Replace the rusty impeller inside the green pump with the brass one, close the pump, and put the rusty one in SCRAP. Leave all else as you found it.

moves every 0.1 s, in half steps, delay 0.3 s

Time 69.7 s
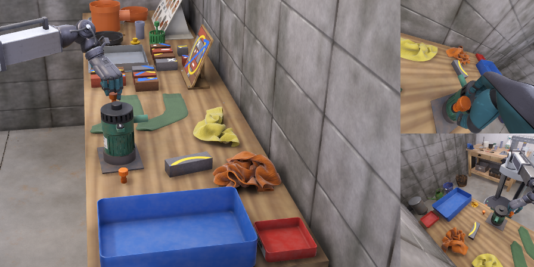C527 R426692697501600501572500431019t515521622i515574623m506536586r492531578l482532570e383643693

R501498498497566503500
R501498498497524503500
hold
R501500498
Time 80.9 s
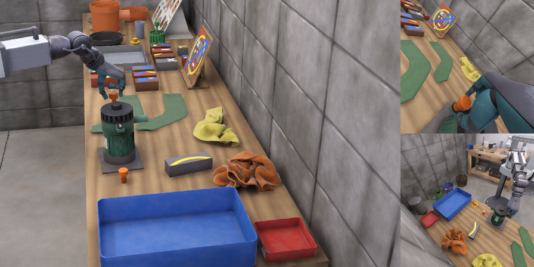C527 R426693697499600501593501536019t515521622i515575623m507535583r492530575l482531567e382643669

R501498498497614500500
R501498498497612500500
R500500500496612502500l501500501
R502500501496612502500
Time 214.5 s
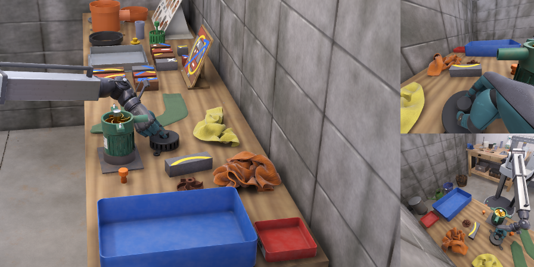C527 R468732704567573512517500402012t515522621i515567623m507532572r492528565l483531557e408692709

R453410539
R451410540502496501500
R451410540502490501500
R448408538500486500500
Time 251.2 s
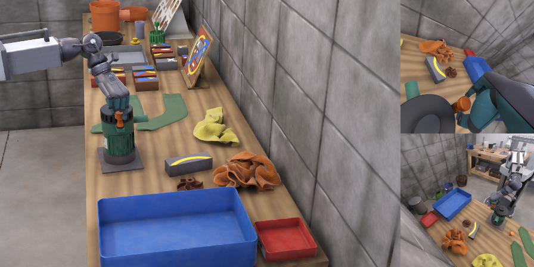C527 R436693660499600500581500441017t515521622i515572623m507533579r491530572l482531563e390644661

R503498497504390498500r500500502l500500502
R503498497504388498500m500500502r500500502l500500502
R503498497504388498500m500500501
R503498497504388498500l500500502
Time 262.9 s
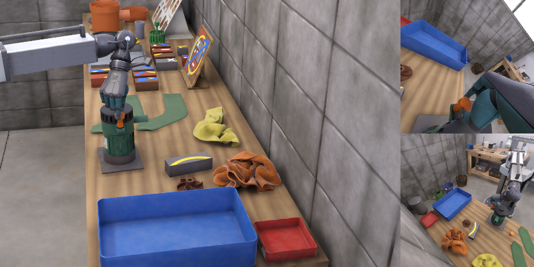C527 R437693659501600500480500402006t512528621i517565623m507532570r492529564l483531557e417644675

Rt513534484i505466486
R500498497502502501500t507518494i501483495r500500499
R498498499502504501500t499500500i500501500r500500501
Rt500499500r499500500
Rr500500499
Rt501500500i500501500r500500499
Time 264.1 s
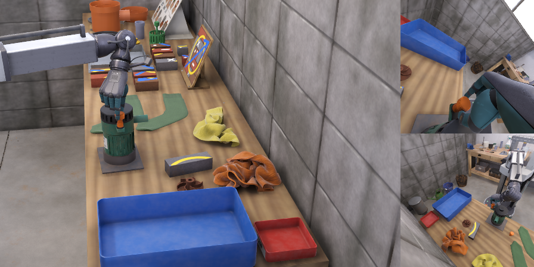C527 R436693659500600500479500402012t513524622i517569623m507532570r492528565l483531557e417644675

Rm500503507r499501503
R501496498m500501503r499501503l500501502
R501482498500494500500t501500500m500501503r500501503l500501502
R502466501500484500500r500501503l500501502
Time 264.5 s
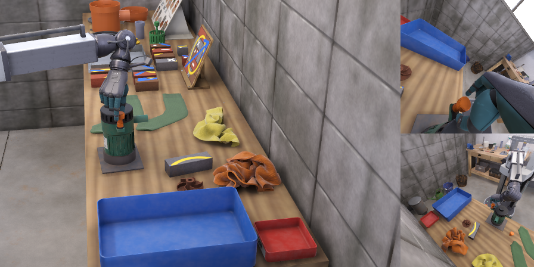C527 R436693660500600500479500402023t514518622i516577623m507534582r492530572l483531565e417644675

R507460511500474500500r500501503l500501502
R512464523500468500500l500500504
R518476541500466500500r500500501
R524490556500464500500
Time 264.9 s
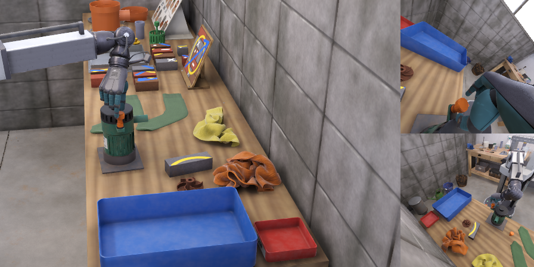C527 R436689660500600500484500401023t515518622i516577623m507536586r491531576l482532567e415641675

R527498564500462500500
R529500563501464498500
R527502564503464500500
R526504563503462500500
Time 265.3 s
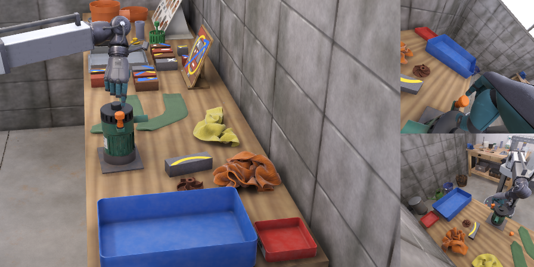C527 R440684669500600500509500400023t515518622i516577623m507536587r491532579l482532570e413636682

R520508561501462498500
R515514557501462498500
R511520553500464500500
R506526549500464500500
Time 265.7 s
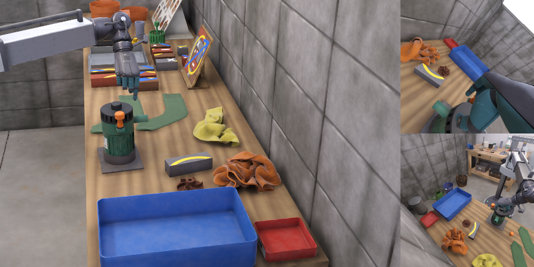C527 R446684683500600500536500407023t515518622i516577623m507536587r491532579l482532570e412636693

R501534545503462500500
R496540543503462500500
R489546538501464498500
R485552534501464498500
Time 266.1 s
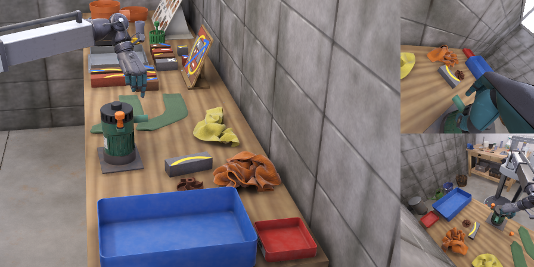C527 R448688695500600499560499420023t515518622i516577623m507536587r491532579l482532570e409640699

R480558533503462500500
R479560532502462501500
R479558529502464501500
R480558530503464500500
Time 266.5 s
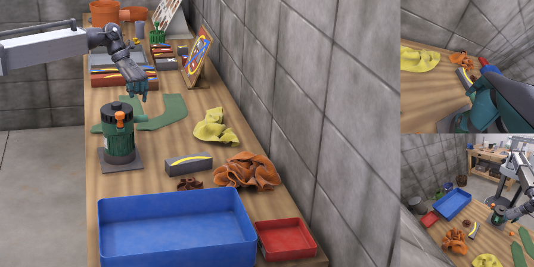C527 R446698704500600499580499440023t515518622i515577623m507536587r491532579l482532570e402649702

R479560532503464500500
R479558532500464500500
R481554529500466500500
R484548526503470500500
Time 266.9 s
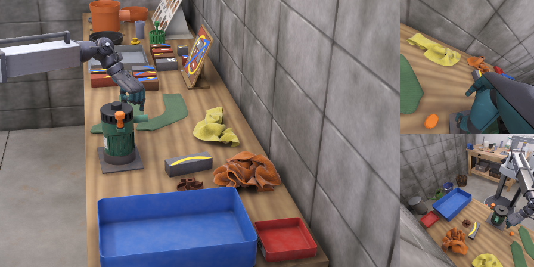C527 R441711711500600500593500464023t515518622i515577623m507536587r491532579l482532570e396660701

R488536518503478500500
R492522509500486500500
R497512503500492500500
hold
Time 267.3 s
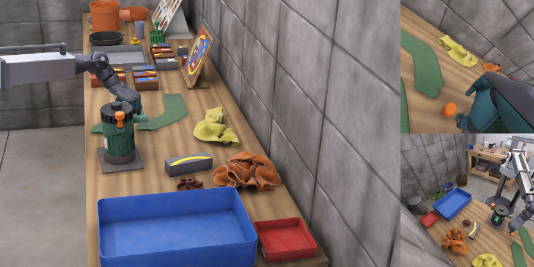C527 R437723718500600500599500489023t515518622i515577623m507536587r491532579l482532570e391670701

hold
R501498498
hold
hold
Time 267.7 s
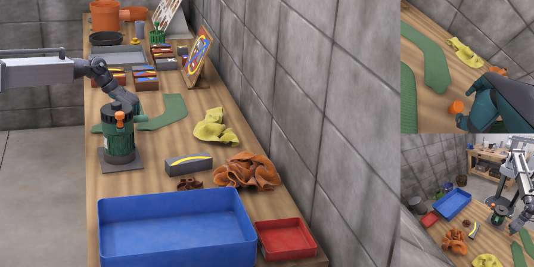C527 R436727720500600499600500496023t515518622i515577623m507536587r491532579l482532570e390673700

R501512498
R504524498
R504526498
R501524498502500501500
R501522498
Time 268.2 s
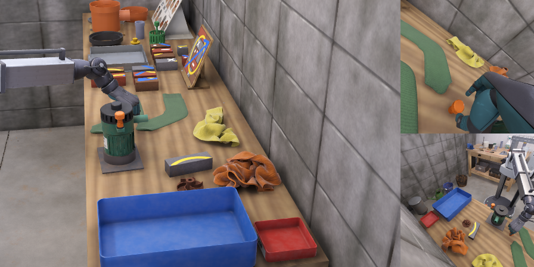C527 R436728720500600500600500496023t515518622i515577623m507536587r491532579l482532570e390673700

R501520498
R501512498
hold
hold
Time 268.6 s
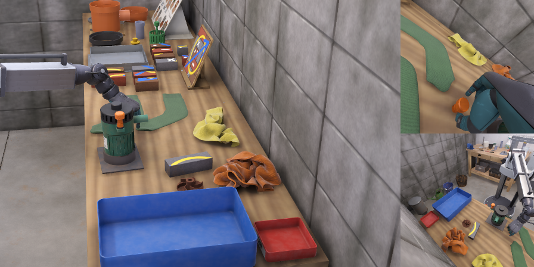C527 R436733720500600500600500496023t515518622i515577623m507536587r491532579l482532570e390678700

Rt500501500i500498500
Rt500504500i500495500
Rt500508500i500492500
Rt500510500i500490499
Rt500510501i500495500
Rt500502500i500497500
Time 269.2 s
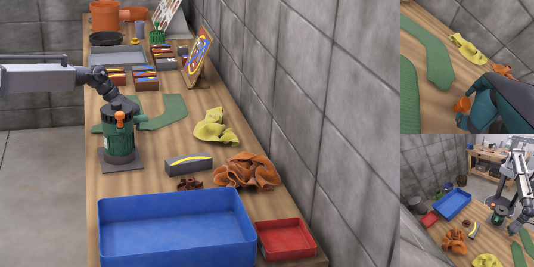C527 R436734720500600500600500496021t515519622i516575623m507536587r491532579l482532570e390679700

Rt500503498i500495499m500500499r500500498l500500499
Rt501509496i502486497m500499496r500499496l501499497
Rt502517494i503481495m500498496l502499496
Rm500498496r500499496l502499496
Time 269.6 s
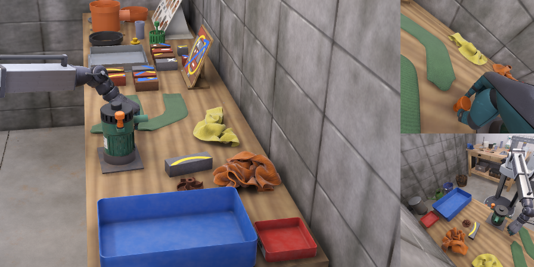C527 R436734720500600500600500496010t515527623i515569623m507536587r491532579l482532570e390679700

R501496496t502519494m500498496r500499496l502499496
R500476497m500498496r500499496l501499496
R501452498m500499496r500499496l501499496
R501426498t502518494i502483496m500499496r500499496l501500497
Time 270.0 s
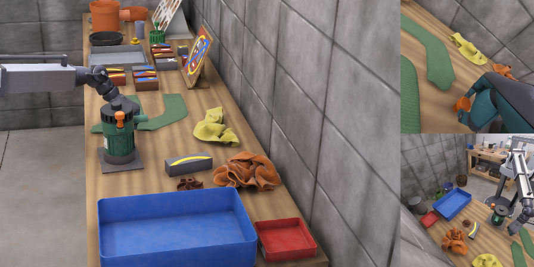C527 R436734720500600500600500496008t515526621i516566622m507534583r491531575l483531566e390679700

R501412498500498500500m500499496r500499496l500500497
R501416498500492500500m500499496r500499496
R501428498500482500500m500499496r500499496l500500498
R503444500500472500500m500500496r500500496l500501498
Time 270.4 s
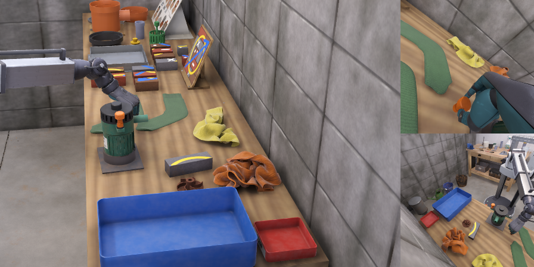C527 R436725720500600500600500496007t515527621i516566622m507533578r492529571l484530561e390671700

R503454500500468500500
R501458498500464500500m500500497r500500497
R501460498502464501500
R503460497502464501500m500501498r500500497
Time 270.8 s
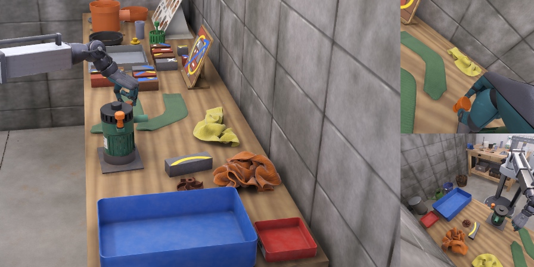C527 R436709720500600500600500508007t515527621i516566623m507532573r492528567l483530558e390658697

R503460497503464500500
R501462498501464498500
R501460498500464500500
R501460498502464501500
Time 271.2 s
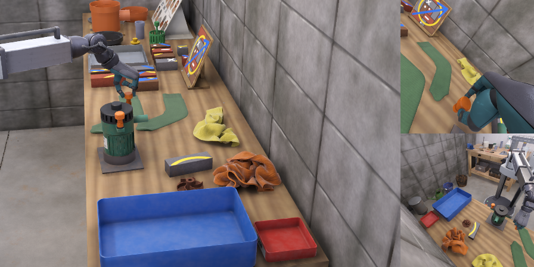C527 R436701720500600500594500534007t515527621i516566623m507532570r492528565l483531557e392650691

R503460497502464501500
R501462496500464500500
R498466493500464500500
R496470486502464501500
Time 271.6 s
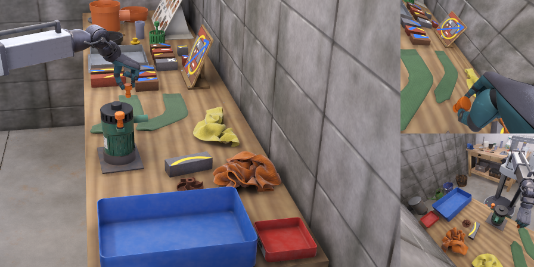C527 R436692720500600500582500558007t515527621i516566623m507533570r492529564l483531557e395643686

R494476482502464501500
R491484477502464501500
R490490471500464500500
R487494466500464500500
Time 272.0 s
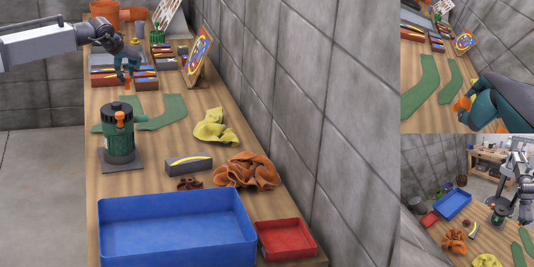C527 R436685719501600500563500577007t515527621i516566623m507533570r492529564l483531557e400637681

R487498463502464501500
R485498462502464501500
R486500460499464502500
R485500462499464502500
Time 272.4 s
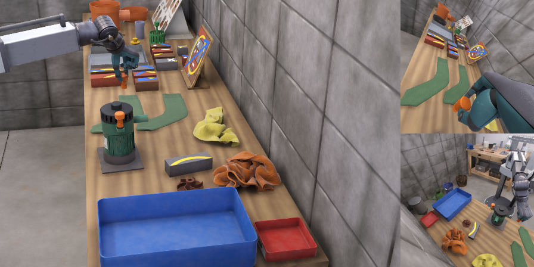C527 R433683713501600500540500592007t515527621i516567623m507533570r492529564l483531557e403635673

R487500463500464500500
R487502466500464500500
R487506469500464503500
R490514474500466503500
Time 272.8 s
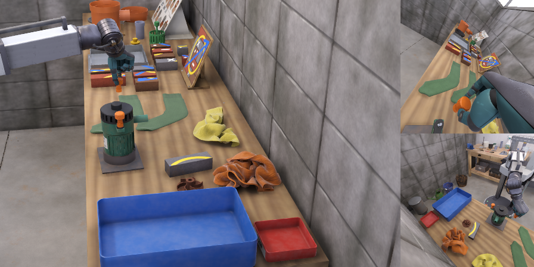C527 R429683705501600500514500599007t515527621i516567623m507533570r492529564l483531557e407635665

R495522481500470500500
R497524487500476500500
R499520492499482502500
R501512496499490502500
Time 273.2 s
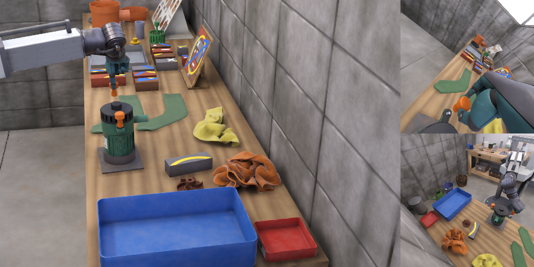C527 R426684699500600500488500599007t515527621i516567623m507533570r492529564l483531557e411636661

hold
hold
hold
hold
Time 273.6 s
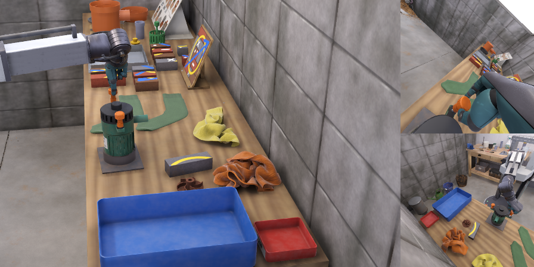C527 R426689698500600500474500597007t515527621i516567623m507533570r492529564l483531557e414640661

R500500497
R501504498
R504508498
R504510498
R501510498
R500510497
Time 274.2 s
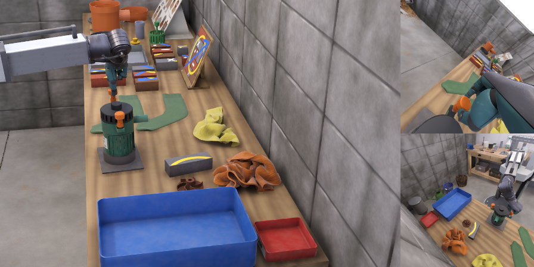C527 R426689698500600500474500597007t515527621i516567623m507533570r492529564l483531557e414640661

R500510497
R501508498
R501506498
R501506498
